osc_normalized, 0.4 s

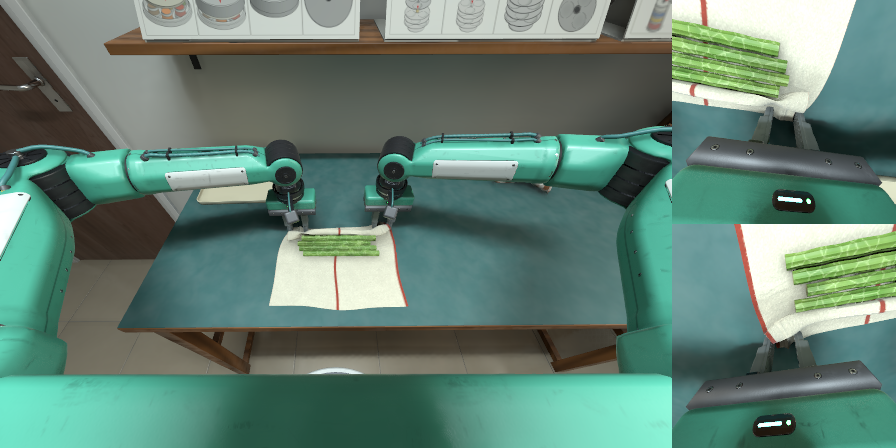R 546 -126 793, 1 0 -100, -1 100 0, 30. L 535 102 793, 1 -2 -100, -1 100 -2, 31. Base. Head 0 50. Camera 132 0 1291, 64 0 -77, 0 -100 0

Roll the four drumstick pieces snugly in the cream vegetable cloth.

[0.000, 0.010, 0.001, 0.000, 0.000, 0.000, 0.51, 0.004, -0.010, -0.006, 0.000, 0.003, 0.001, 0.51, 0.000, 0.000, 0.000, 0.000, 0.000]
